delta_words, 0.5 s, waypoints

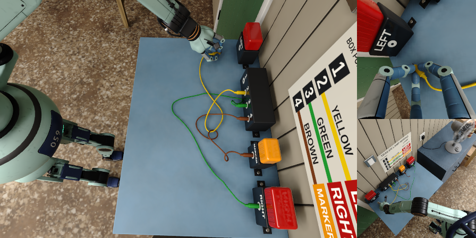R 155 605 547, 66 74 12, -72 67 -17, 9, tips 0 -12 143, 12 4 144, -12 4 144. Base. Camera 628, 0 92 39, 100 0 0

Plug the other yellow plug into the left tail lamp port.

R right 8 down 2 away 2 tipaway 2 cw 3 tipright 3 close 9i494499498m506499497 B500500500
